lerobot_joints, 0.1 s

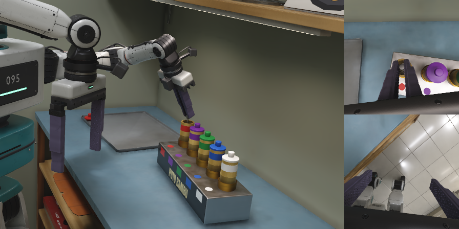R joints 149 19 -135 98 -35 74 -133, 424 -121 260, 0 0 -100, 0 -100 0, 128. L joints 80 77 -61 111 65 -107 83, 447 504 205, 25 41 -88, 85 -52 0, 11. Torso joints 376. Base. Camera 911 -870 637, -34 89 -29, 92 38 9
{"right_j1.pos": 149.0, "right_j2.pos": 18.6, "right_j3.pos": -135.5, "right_j4.pos": 97.7, "right_j5.pos": -35.5, "right_j6.pos": 73.5, "right_j7.pos": -133.0, "right_grip.pos": 100, "left_j1.pos": 79.8, "left_j2.pos": 77.2, "left_j3.pos": -61.0, "left_j4.pos": 111.0, "left_j5.pos": 64.5, "left_j6.pos": -107.4, "left_j7.pos": 83.0, "left_grip.pos": 9, "t1.pos": 375.6, "forward.pos": 0.0, "left.pos": 0.0, "turn_left.pos": 0.0}

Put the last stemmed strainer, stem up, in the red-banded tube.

{"right_j1.pos": 149.0, "right_j2.pos": 18.6, "right_j3.pos": -135.5, "right_j4.pos": 97.8, "right_j5.pos": -35.5, "right_j6.pos": 73.5, "right_j7.pos": -133.0, "right_grip.pos": 100, "left_j1.pos": 78.4, "left_j2.pos": 77.8, "left_j3.pos": -61.5, "left_j4.pos": 111.5, "left_j5.pos": 64.1, "left_j6.pos": -105.7, "left_j7.pos": 83.7, "left_grip.pos": 0, "t1.pos": 375.6, "forward.pos": 0.0, "left.pos": 0.0, "turn_left.pos": 0.0}
